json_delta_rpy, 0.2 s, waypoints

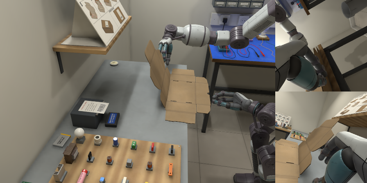R 674 -233 868, -4 63 -78, 36 74 57, 52, tips 21 22 153, 30 94 154, 6 94 154. L 391 37 789, 99 -8 -10, 8 100 -2, 0, tips 22 -49 154, 30 -65 155, 6 -65 155. Base. Camera 626 1035 1467, 14 -82 -55, -99 -17 -1

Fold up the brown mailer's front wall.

{"right": {"position": {"x": -41.7, "y": 6.5, "z": 4.8}, "rotation": {"roll": -3.6, "pitch": -8.5, "yaw": 4.3}, "thumb": {"thumb_x": 0.2, "thumb_y": 0.1, "thumb_z": 0.0}, "index": {"index_x": 0.0, "index_y": 0.1, "index_z": 0.0}, "middle": {"middle_x": 0.1, "middle_y": -0.7, "middle_z": 0.8}}, "left": {"position": {"x": 16.9, "y": 2.9, "z": -21.5}, "rotation": {"roll": 0.6, "pitch": -1.9, "yaw": 2.4}, "thumb": {"thumb_x": 1.5, "thumb_y": -14.8, "thumb_z": -5.6}, "index": {"index_x": -1.0, "index_y": 10.5, "index_z": -4.0}, "middle": {"middle_x": 0.0, "middle_y": 4.8, "middle_z": -2.6}}, "base": {"forward": -0.1, "left": 0.0, "turn_left": 0.0}}
